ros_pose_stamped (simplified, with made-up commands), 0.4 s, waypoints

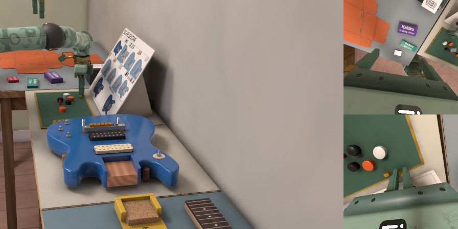R 587 13 19, 0 0 -100, 40 92 0, 12. L 490 320 292, 0 0 -100, 0 -100 0, 110. Base. Camera -8 -1820 627, 46 82 -34, 88 -47 7
right_pose: {position: {x: 0.5873, y: 0.0135, z: 0.0193}, orientation: {x: -0.205, y: -0.979, z: 0.002, w: 0.002}}
right_gripper: {position: 0.0121}
left_pose: {position: {x: 0.4896, y: 0.3198, z: 0.2924}, orientation: {x: 1.000, y: 0.000, z: -0.001, w: 0.000}}
left_gripper: {position: 0.1100}
base: {forward: 0.0000, left: 0.0000, turn_left: 0.000}

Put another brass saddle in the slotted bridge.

right_pose: {position: {x: 0.5876, y: 0.0127, z: 0.0281}, orientation: {x: -0.209, y: -0.978, z: 0.003, w: 0.000}}
right_gripper: {position: 0.0091}
left_pose: {position: {x: 0.4896, y: 0.3200, z: 0.2923}, orientation: {x: 1.000, y: 0.001, z: 0.000, w: 0.000}}
base: {forward: 0.0000, left: -0.0001, turn_left: 0.000}
